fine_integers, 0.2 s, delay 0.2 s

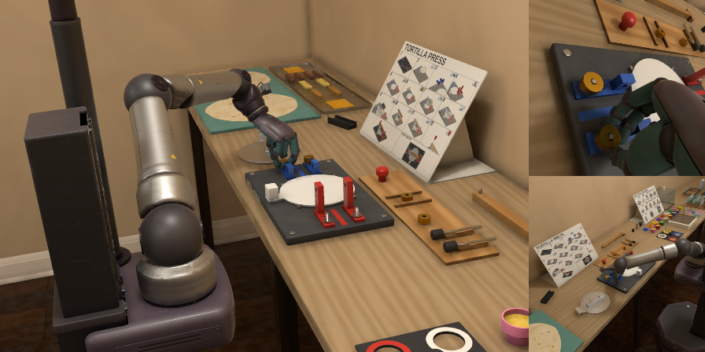R 404 481 44, -1 -1 -100, 72 -69 0, 8, tips 6 35 122, 24 64 125, 5 52 121, -10 43 56, -22 42 51. Base. Camera -15 -1067 682, 21 90 -39, 96 -26 -7
40373,48072,4406,28833,12331,-152,833,560,3463,12201,2379,6360,12529,511,5231,12092,-1018,4273,5598,-2207,4211,5097,0,0,0

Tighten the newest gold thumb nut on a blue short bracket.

40730,48543,4461,28854,12380,-94,3557,1481,2095,12399,2324,7157,12529,586,7340,12496,-1015,3998,6117,-2161,4051,5506,-9,-13,0
